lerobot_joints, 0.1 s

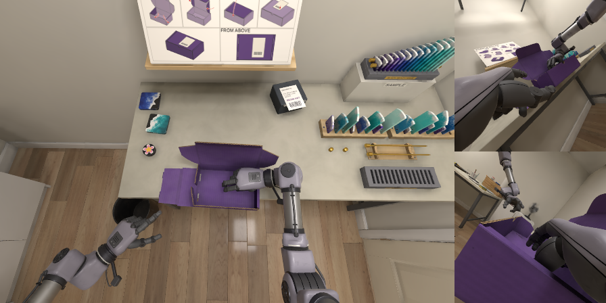R joints 1 -5 93 63 -94 -87, 371 -22 878, -1 52 -85, -3 85 52, 39, tips 16 23 123, 23 76 126, 5 76 125, -11 40 66, -27 38 59. L joints -41 44 98 159 -43 -128, 244 267 882, 46 -52 -72, -57 45 -69, 19, tips 67 -45 112, 29 -129 111, 5 -29 95, -11 -38 59, -27 -36 55. Torso joints 574. Base. Head 0 69. Camera 217 0 1662, 36 0 -93, 0 -100 0
{"right_j1.pos": 0.9, "right_j2.pos": -5.4, "right_j3.pos": 93.4, "right_j4.pos": 63.3, "right_j5.pos": -93.5, "right_j6.pos": -87.1, "right_grip.pos": 40, "right_thumb_x.pos": 16.3, "right_thumb_y.pos": 22.8, "right_thumb_z.pos": 123.1, "right_index_x.pos": 23.1, "right_index_y.pos": 76.4, "right_index_z.pos": 125.7, "right_middle_x.pos": 5.0, "right_middle_y.pos": 76.4, "right_middle_z.pos": 125.5, "right_ring_x.pos": -11.3, "right_ring_y.pos": 40.0, "right_ring_z.pos": 66.2, "right_little_x.pos": -27.1, "right_little_y.pos": 38.1, "right_little_z.pos": 59.3, "left_j1.pos": -41.4, "left_j2.pos": 43.9, "left_j3.pos": 98.1, "left_j4.pos": 158.5, "left_j5.pos": -42.6, "left_j6.pos": -128.5, "left_grip.pos": 20, "left_thumb_x.pos": 66.7, "left_thumb_y.pos": -45.1, "left_thumb_z.pos": 111.8, "left_index_x.pos": 28.5, "left_index_y.pos": -129.1, "left_index_z.pos": 111.3, "left_middle_x.pos": 5.0, "left_middle_y.pos": -28.7, "left_middle_z.pos": 95.4, "left_ring_x.pos": -11.3, "left_ring_y.pos": -37.9, "left_ring_z.pos": 58.5, "left_little_x.pos": -26.9, "left_little_y.pos": -36.4, "left_little_z.pos": 54.5, "t1.pos": 574.1, "forward.pos": 0.0, "left.pos": 0.0, "turn_left.pos": 0.0, "pan.pos": 0.0, "tilt.pos": 68.8}

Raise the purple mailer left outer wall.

{"right_j1.pos": 0.5, "right_j2.pos": -5.1, "right_j3.pos": 91.7, "right_j4.pos": 63.8, "right_j5.pos": -92.8, "right_j6.pos": -88.6, "right_grip.pos": 71, "right_thumb_x.pos": 15.3, "right_thumb_y.pos": -5.2, "right_thumb_z.pos": 122.1, "right_index_x.pos": 23.3, "right_index_y.pos": 76.6, "right_index_z.pos": 125.7, "right_middle_x.pos": 5.0, "right_middle_y.pos": 76.5, "right_middle_z.pos": 125.9, "right_ring_x.pos": -11.3, "right_ring_y.pos": 40.0, "right_ring_z.pos": 66.3, "right_little_x.pos": -27.2, "right_little_y.pos": 38.0, "right_little_z.pos": 59.3, "left_j1.pos": -41.2, "left_j2.pos": 43.1, "left_j3.pos": 97.6, "left_j4.pos": 157.5, "left_j5.pos": -43.1, "left_j6.pos": -128.2, "left_grip.pos": 19, "left_thumb_x.pos": 76.7, "left_thumb_y.pos": -47.1, "left_thumb_z.pos": 104.8, "left_index_x.pos": 29.5, "left_index_y.pos": -134.0, "left_index_z.pos": 106.3, "left_middle_x.pos": 5.0, "left_middle_y.pos": -26.7, "left_middle_z.pos": 87.4, "left_ring_x.pos": -11.1, "left_ring_y.pos": -38.0, "left_ring_z.pos": 58.4, "left_little_x.pos": -27.0, "left_little_y.pos": -36.2, "left_little_z.pos": 53.9, "t1.pos": 573.1, "forward.pos": -0.1, "left.pos": 0.0, "turn_left.pos": 0.0, "pan.pos": 0.0, "tilt.pos": 68.8}
